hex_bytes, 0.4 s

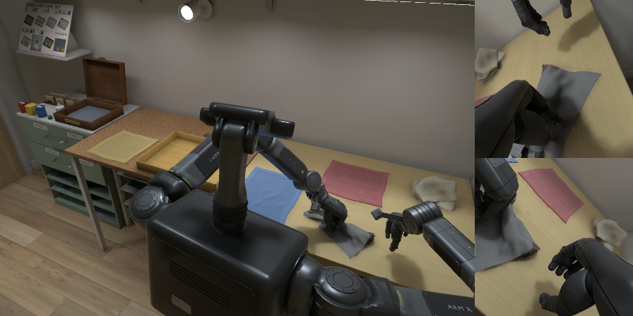R 472 766 717, 0 100 0, 24 0 97, 36, tips 15 21 124, 21 73 126, 4 72 126, -12 73 122, -28 75 109. L 327 827 830, 1 100 0, -100 1 9, 0, tips 15 -42 124, 20 -50 126, 7 -44 63, -10 -41 56, -22 -42 51. Base. Camera 1602, 0 54 84, 100 1 0

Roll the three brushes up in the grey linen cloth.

800800800800800800A038008008008008008008008008008008008008008008007E885672D8C2803801FFF8008008008008008008008008007FF7F07F8800800800800800800
